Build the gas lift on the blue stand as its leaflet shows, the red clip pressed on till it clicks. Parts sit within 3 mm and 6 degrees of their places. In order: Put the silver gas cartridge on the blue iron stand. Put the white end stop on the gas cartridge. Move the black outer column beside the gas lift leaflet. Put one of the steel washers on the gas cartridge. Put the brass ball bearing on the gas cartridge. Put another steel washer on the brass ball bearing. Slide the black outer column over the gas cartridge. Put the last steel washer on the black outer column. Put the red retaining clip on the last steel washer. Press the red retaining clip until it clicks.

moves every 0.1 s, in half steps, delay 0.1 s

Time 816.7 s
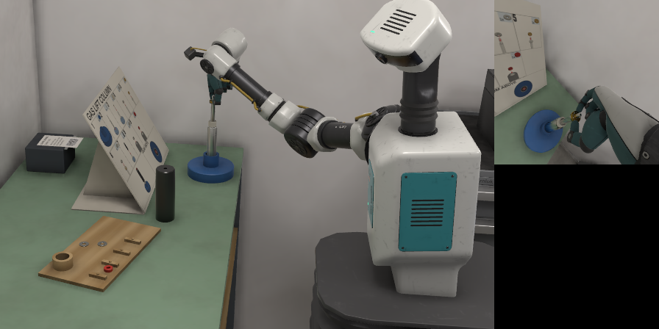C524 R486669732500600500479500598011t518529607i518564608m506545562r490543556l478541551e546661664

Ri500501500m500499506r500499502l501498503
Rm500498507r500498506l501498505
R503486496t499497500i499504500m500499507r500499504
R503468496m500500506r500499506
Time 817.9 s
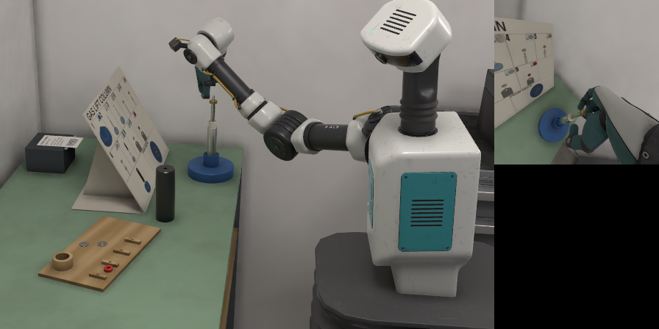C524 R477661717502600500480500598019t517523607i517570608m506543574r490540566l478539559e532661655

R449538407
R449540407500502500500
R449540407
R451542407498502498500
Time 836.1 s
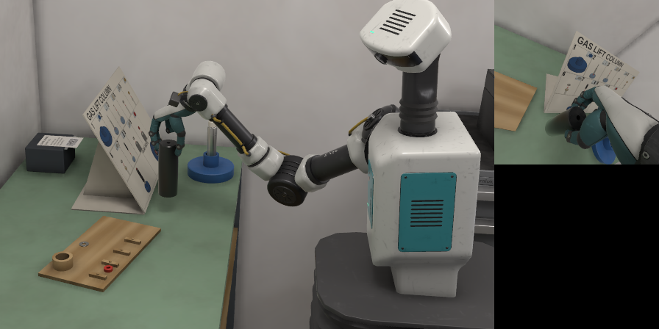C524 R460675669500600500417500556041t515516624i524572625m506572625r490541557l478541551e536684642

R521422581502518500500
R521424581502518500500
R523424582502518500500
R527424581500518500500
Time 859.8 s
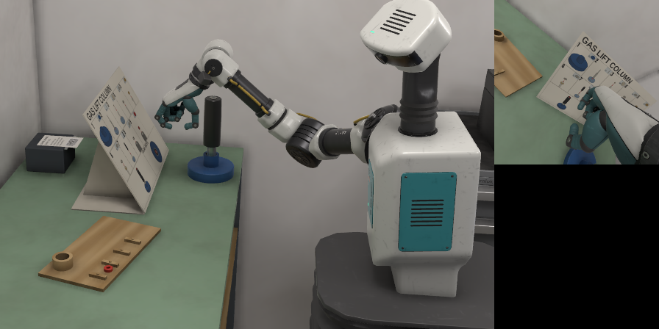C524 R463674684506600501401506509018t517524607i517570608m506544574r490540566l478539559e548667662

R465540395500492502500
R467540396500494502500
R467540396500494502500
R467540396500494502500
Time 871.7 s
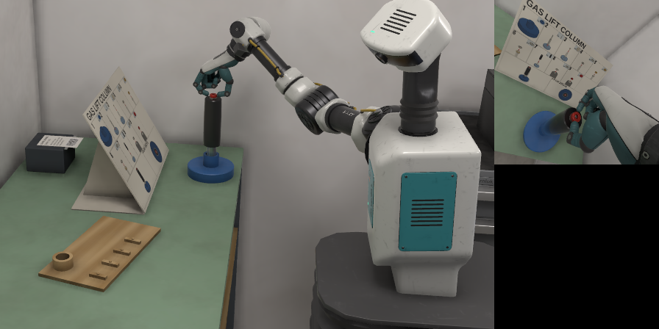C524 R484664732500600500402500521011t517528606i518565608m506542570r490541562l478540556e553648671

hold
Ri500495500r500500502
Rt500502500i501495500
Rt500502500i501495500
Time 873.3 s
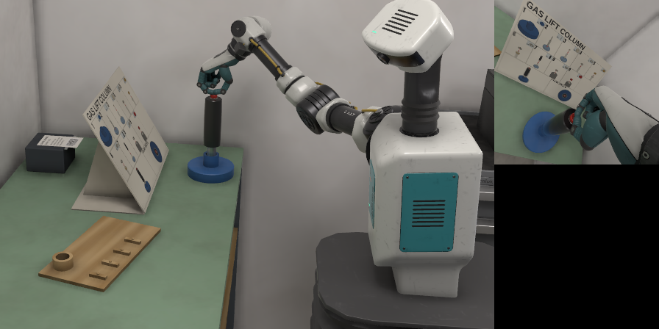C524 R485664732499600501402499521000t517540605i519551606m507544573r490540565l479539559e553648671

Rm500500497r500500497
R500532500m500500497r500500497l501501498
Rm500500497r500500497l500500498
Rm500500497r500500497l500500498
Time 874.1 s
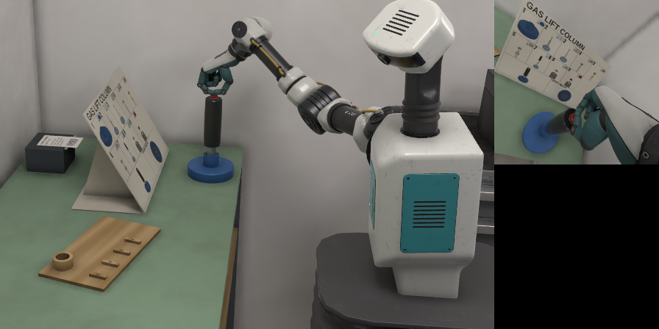C524 R485664732498600501402498521000t517541604i520551606m507544566r490541558l479540553e553648671

R498506500m500501498
R498496500r499501499l500501499
R501488496t503513492i503488492
R503486494t502507495i501495495m500500502r500500501l500500501
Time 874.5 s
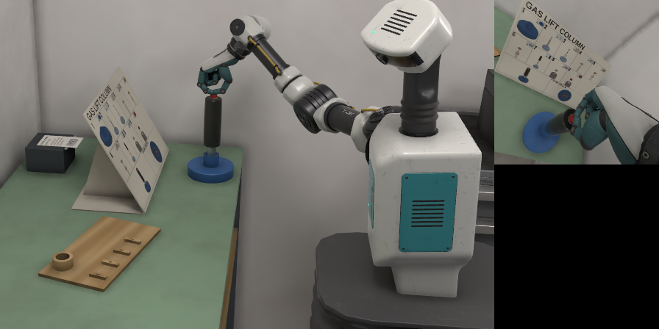C524 R484663732500600500402500521000t517540606i519550607m507545563r490542556l478541551e551647670

Rt501496499i499508499m499500504r500499504l501499503
Rt500487502i498517501m500498508r500498508l501498507
Rt500486502i498516502m500499508
hold
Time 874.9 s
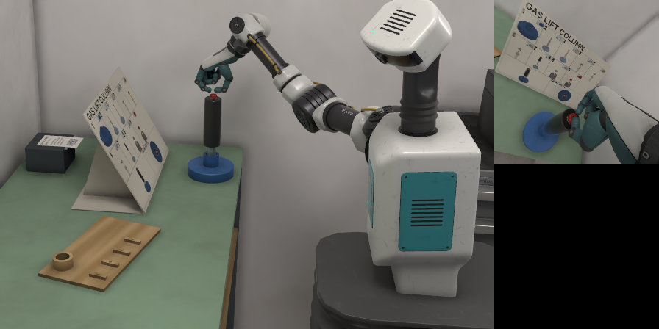C524 R484662732500600500402500521005t517533606i518562607m507543569r490540562l479540556e550647670

Rt500496500m500500503r500500502l500500502
Rr500500502
R503498496
R503506496
R503514494
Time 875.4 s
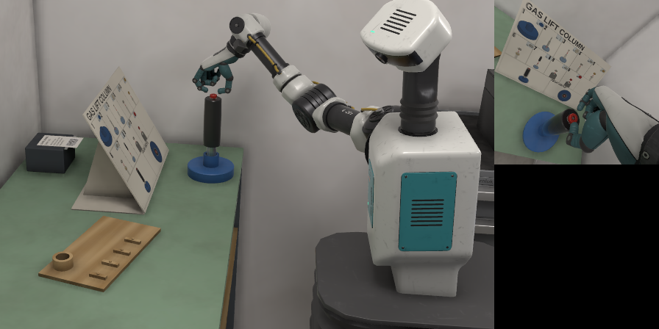C524 R484662732500600500402500521014t517526607i517568608m507543574r490540566l479539559e550647670

R505512495
R505504497
hold
hold
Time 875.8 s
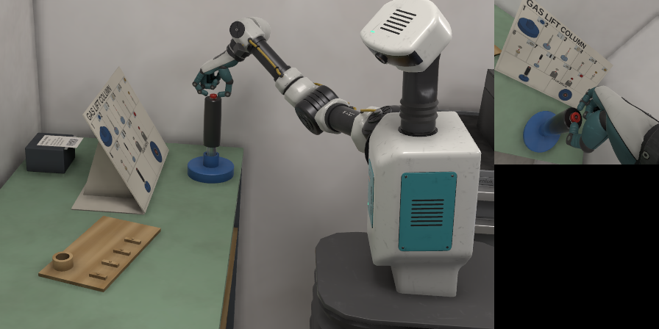C524 R484665732500600500402500521014t517526607i517568608m507543574r490540566l479540559e552648671

hold
Rt500505500i500495500
hold
Ri500495500
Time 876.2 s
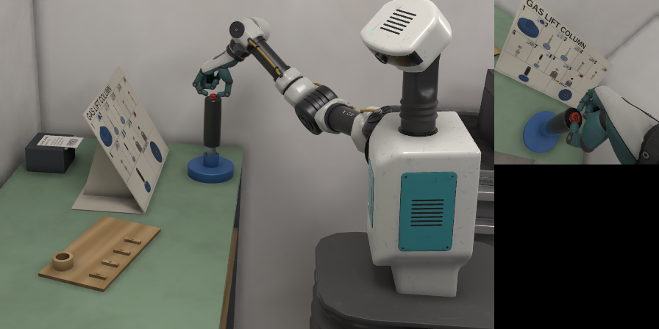C524 R484665732500600500402500521011t517528607i517565608m507543574r490540566l479540559e552648671

Rt500502500i501495500
Ri501495500
Rt500498499i500499499
Rt500499499m500500499r500500499l500500499
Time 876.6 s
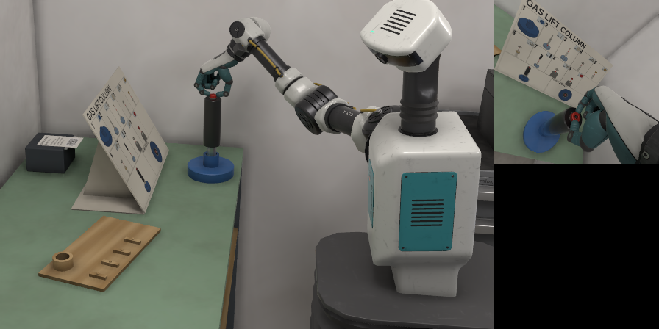C524 R484665732500600500402500521007t517530607i518561608m507543574r490540566l479540559e552648671

Rt500501499i500498499m500500498r500501498l500500498
R503494496t500502500r500500497
R503490494m500500498r500500498
R503490494l501500499
Rt500501499
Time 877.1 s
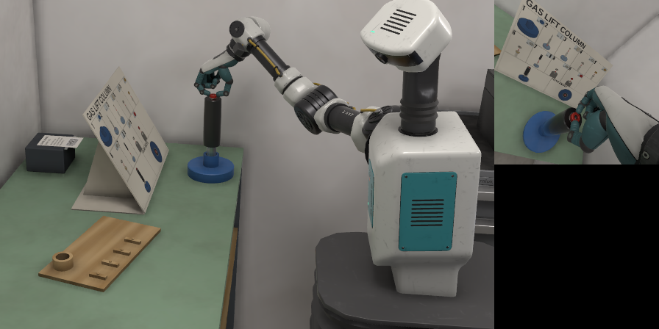C524 R484664732500600500402500521007t517530607i518560608m507543572r490540563l478540557e552648671

Rt500502499i500498499r500501499
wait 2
Rt500500499i500499500
Rt500499500
Rt500497500i500502500r500499500
Rt500495501i500504500
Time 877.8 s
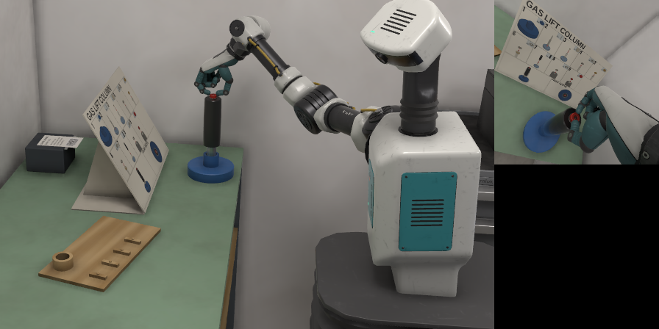C524 R484664732500600500402500521006t517531606i518560608m507543571r490541563l479540557e552648671

Rt500497500i499506500m500500501r500500501l500500501
R505496497t500500499m500500502r500500502l500500502
Rt500501500m500500502
Rt500501500m500500502r500500502
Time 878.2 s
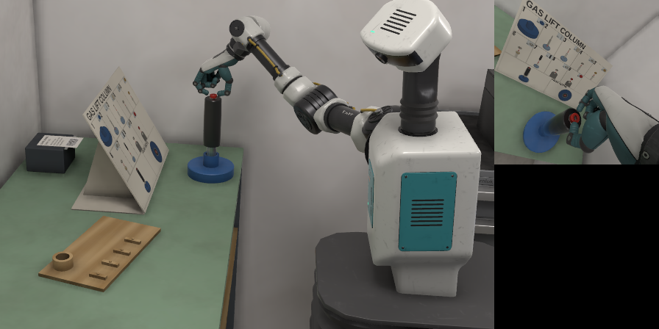C524 R484664732500600500402500521012t517527606i517566608m507543572r490540564l479539558e552648671

R503486494t499494500i499506499l500500501
R503470494t499494500r500500501
R507452493
R516438493i500501500
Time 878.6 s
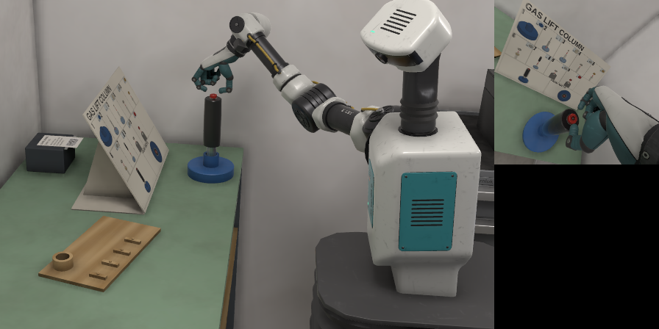C524 R484661732500600500402500521020t517522606i517571607m507543574r490540566l479539559e550647670

R533436490
R553444488
R562460486
R556472486
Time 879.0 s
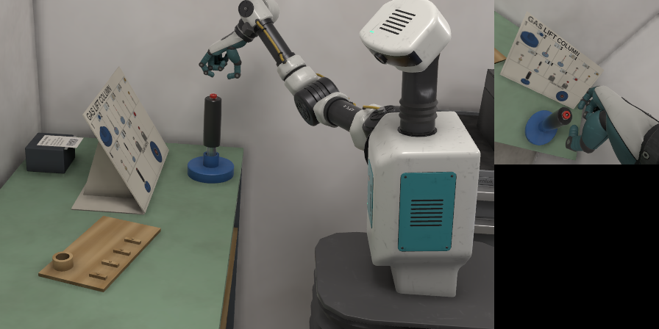C524 R491650731500600500402500521021t516522607i517572607m507543574r490540566l479539559e551643671

R535482488
hold
hold
hold
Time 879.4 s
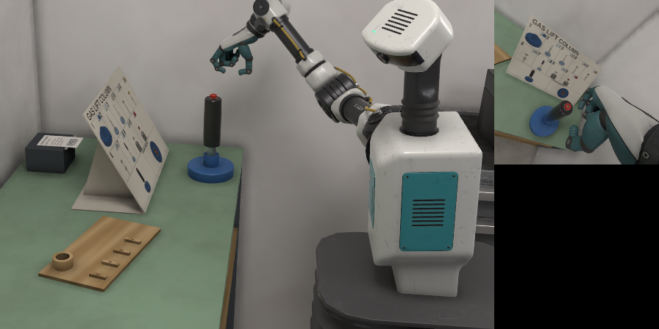C524 R497647730500600500402500521021t516522607i517572607m507543574r490540566l479539559e564641675

hold
hold
R505496495
hold
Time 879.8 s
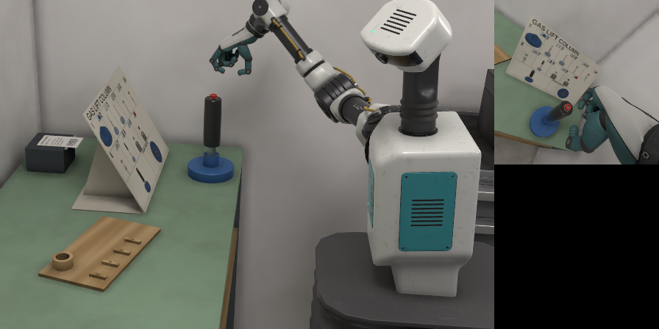C524 R496647730500600500402500521021t516522607i517572607m507543574r490540566l479539559e564641675

hold
hold
hold
hold
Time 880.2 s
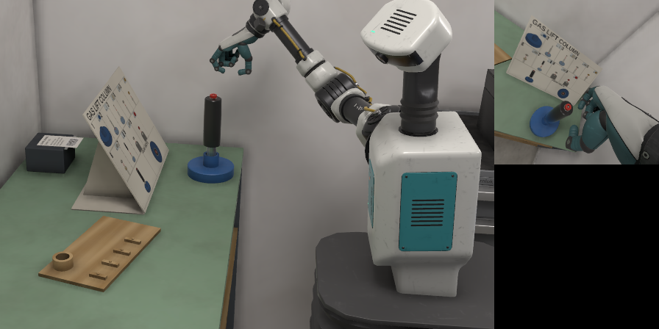C524 R497647730500600500402500521021t516522607i517572607m507543574r490540566l479539559e564641675

hold
hold
hold
hold
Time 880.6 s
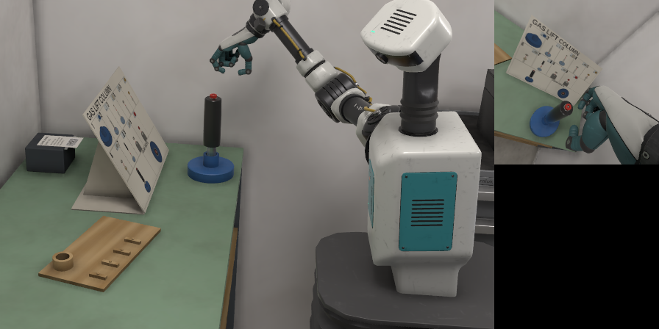C524 R497647730500600500402500521021t516522607i517572607m507543574r490540566l479539559e564641675

done
